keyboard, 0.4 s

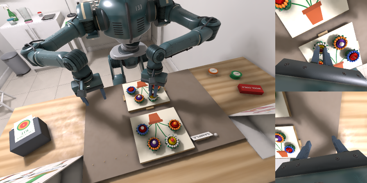R -229 442 371, 0 100 0, -92 0 -40, 70. L 35 491 430, -6 99 -14, -91 0 42, 12. Base. Camera 568, -6 74 67, 100 9 0

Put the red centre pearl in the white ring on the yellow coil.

L> f1 z15
